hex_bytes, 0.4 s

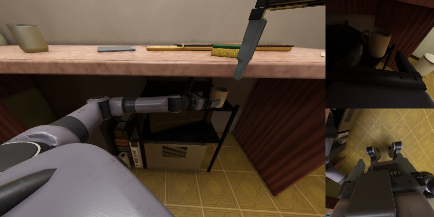R 163 44 142, 0 100 0, 77 0 -63, 94. L 225 251 477, 85 14 51, 52 -1 -86, 94. Camera 319, 0 55 84, 100 0 0

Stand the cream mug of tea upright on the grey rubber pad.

8007FF8008008008000007AD7DD9E0800800800000
